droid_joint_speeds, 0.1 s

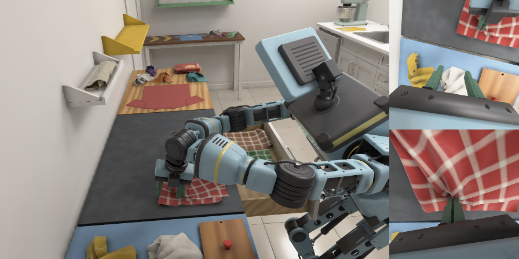R joints 117 -1 -75 47 79 -85 129, 662 18 826, 7 19 -98, -99 -10 -9, 3. L joints 137 25 -93 60 -80 80 124, 702 176 958, 24 -18 -95, -97 1 -25, 50. Torso joints 304. Base. Camera 658 977 1600, -5 -88 -46, -100 8 -4

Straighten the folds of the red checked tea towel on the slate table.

[0.15, 0.12, 0.02, 0.25, -0.01, -0.15, -0.62, 1.00, 0.00, 0.01, 0.00, 0.00, 0.00, 0.00, -0.01, 0.54, 0.000, 0.000, 0.000, 0.00]
